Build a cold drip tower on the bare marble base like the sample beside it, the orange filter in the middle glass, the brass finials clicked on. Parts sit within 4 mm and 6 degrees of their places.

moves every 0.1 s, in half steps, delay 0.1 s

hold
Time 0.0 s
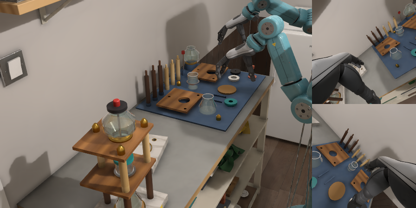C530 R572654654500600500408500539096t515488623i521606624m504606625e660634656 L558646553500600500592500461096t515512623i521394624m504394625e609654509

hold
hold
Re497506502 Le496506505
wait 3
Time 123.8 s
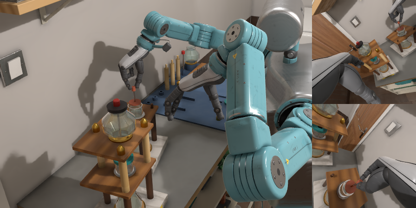C530 R466643537500600500406500466003t515534625i516558626m507545563e532623598 L512616443500600500599500484096t515512623i521394624m504394625e534611380

R500528500
R500532500
R500538500
R500546500e506518510
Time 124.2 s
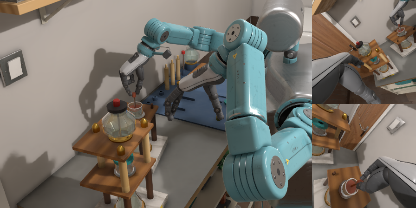C530 R466649537500600500406500466003t515534625i516558626m507545563e532626599 L512616443500600500599500484096t515512623i521394624m504394625e534611380

R500546500
R500542500
R500532500
R500522500
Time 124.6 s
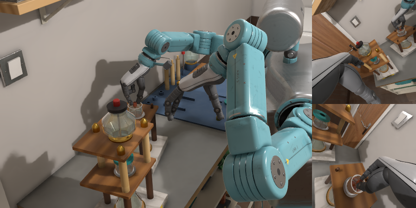C530 R466659537500600500406500466003t515534625i516558626m507545563e533631600 L512616443500600500599500484096t515512623i521394624m504394625e534611380

R501510502
hold
R500500500
hold
Rt502508498i501493498
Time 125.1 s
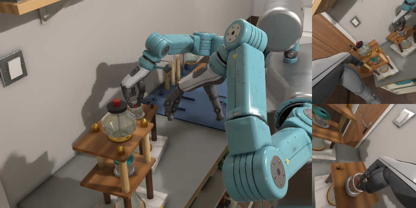C530 R466661537500600500406500466003t515534625i516558626m507545563e533632601 L512616443500600500599500484096t515512623i521394624m504394625e534611380

Rt500503499i500498499
Rt500499500i500501500
Rt500498500i500501500
Rt500498500i500501500
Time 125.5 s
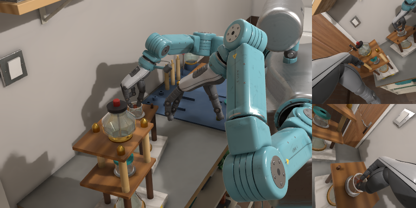C530 R466661537500600500406500466005t515533625i516559626m507545563e533632601 L512616443500600500599500484096t515512623i521394624m504394625e534611380

Rt500498500i500502500
Rt500496500i499505500m500500502
Rt500498500i499504500m500501504
Rt500498499i499504499m500499505
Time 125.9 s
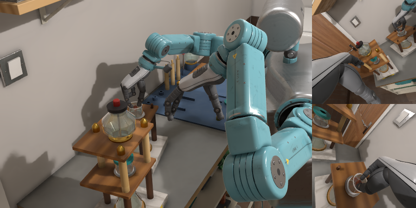C530 R466661537500600500406500466007t515531625i516560626m507545564e533632601 L512616443500600500599500484096t515512623i521394624m504394625e534611380

Rm500498508
R500498500t500497500m500497505
R500488500m499500502
R500478500t500499500i500502500m499500503
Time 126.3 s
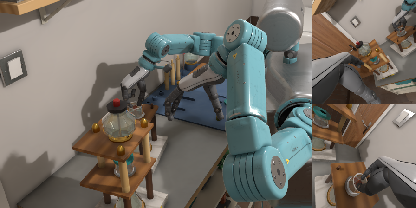C530 R466660537500600500406500466006t515531624i515562625m507543571e533632601 L512616443500600500599500484096t515512623i521394624m504394625e534611380

R500474500t500504499i500497499m500500501
R500476500t501507499i501494499m500500497
R500486500t500500501i500501501m500500501
Rt500499501i500502501
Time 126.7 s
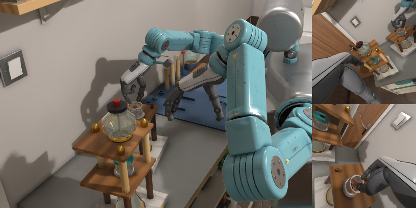C530 R466655537500600500406500466002t516534623i516560624m506544571e533629600 L512616443500600500599500484096t515512623i521394624m504394625e534611380

Rt499496501i499503501
hold
Rm500500501
Rt500495501i500505501m500500504
Rt500484502i501514502m499504521
